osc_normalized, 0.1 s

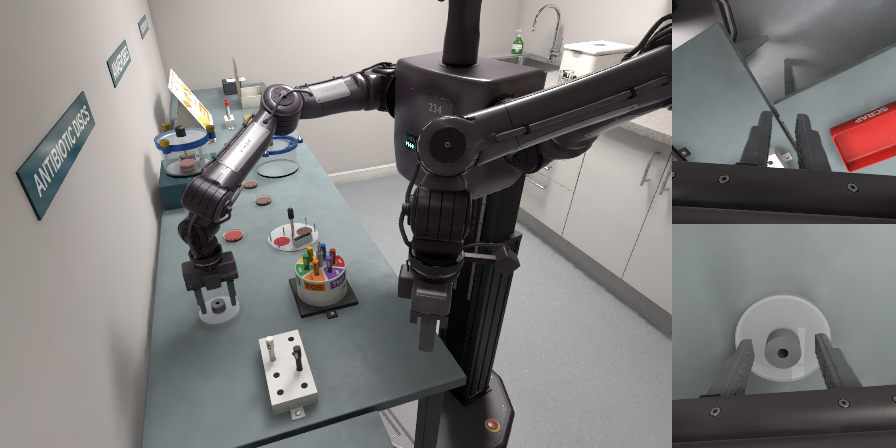R 628 -103 32, 0 0 -100, -99 14 0, 57. L 414 360 223, 1 0 -100, 70 71 0, 21. Base. Camera 732 690 695, -40 -75 -53, -87 49 -4

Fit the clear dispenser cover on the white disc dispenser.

[0.000, 0.000, 0.000, 0.000, 0.000, 0.000, 0.70, 0.000, 0.000, 0.000, 0.000, 0.000, 0.000, 0.61, 0.000, 0.000, 0.000]
